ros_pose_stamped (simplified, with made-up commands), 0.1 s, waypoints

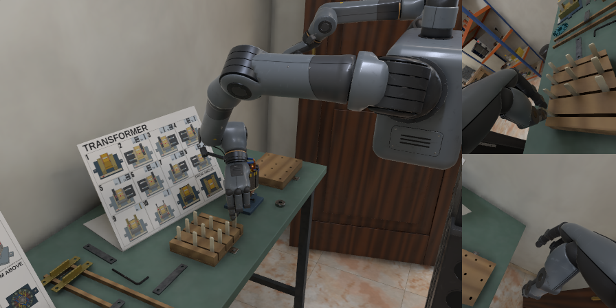R 499 -389 316, 0 0 -100, 99 -15 0, 50, tips 16 1 124, 28 91 126, 6 44 75, -13 40 66. L 451 144 73, -13 8 -99, 50 -86 -14, 0, tips 16 -37 123, 24 -51 125, 6 -44 71, -13 -40 63. Base. Camera 16 1016 704, 41 -81 -42, -89 -46 0
right_pose: {position: {x: 0.4989, y: -0.3891, z: 0.3164}, orientation: {x: -0.759, y: -0.651, z: 0.000, w: 0.001}}
right_gripper: {position: 0.0502}
right_thumb: {thumb_x: 0.0162, thumb_y: 0.0009, thumb_z: 0.1239}
right_index: {index_x: 0.0276, index_y: 0.0913, index_z: 0.1257}
right_middle: {middle_x: 0.0056, middle_y: 0.0440, middle_z: 0.0748}
right_ring: {ring_x: -0.0131, ring_y: 0.0404, ring_z: 0.0664}
left_pose: {position: {x: 0.4513, y: 0.1441, z: 0.0726}, orientation: {x: -0.962, y: -0.262, z: 0.054, w: 0.058}}
left_gripper: {position: 0.0000}
left_thumb: {thumb_x: 0.0157, thumb_y: -0.0371, thumb_z: 0.1235}
left_index: {index_x: 0.0238, index_y: -0.0512, index_z: 0.1248}
left_middle: {middle_x: 0.0056, middle_y: -0.0443, middle_z: 0.0710}
left_ring: {ring_x: -0.0132, ring_y: -0.0403, ring_z: 0.0631}
base: {forward: 0.0000, left: 0.0000, turn_left: 0.000}

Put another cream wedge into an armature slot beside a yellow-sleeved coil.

right_pose: {position: {x: 0.4994, y: -0.3888, z: 0.3166}, orientation: {x: -0.754, y: -0.657, z: 0.000, w: 0.000}}
right_gripper: {position: 0.0500}
right_thumb: {thumb_x: 0.0163, thumb_y: 0.0013, thumb_z: 0.1239}
right_index: {index_x: 0.0275, index_y: 0.0915, index_z: 0.1256}
right_middle: {middle_x: 0.0056, middle_y: 0.0441, middle_z: 0.0748}
right_ring: {ring_x: -0.0133, ring_y: 0.0404, ring_z: 0.0653}
left_pose: {position: {x: 0.4513, y: 0.1441, z: 0.1326}, orientation: {x: -0.962, y: -0.262, z: 0.053, w: 0.062}}
left_thumb: {thumb_x: 0.0172, thumb_y: -0.0448, thumb_z: 0.1212}
left_index: {index_x: 0.0230, index_y: -0.0431, index_z: 0.1215}
left_middle: {middle_x: 0.0056, middle_y: -0.0443, middle_z: 0.0664}
left_ring: {ring_x: -0.0132, ring_y: -0.0403, ring_z: 0.0585}
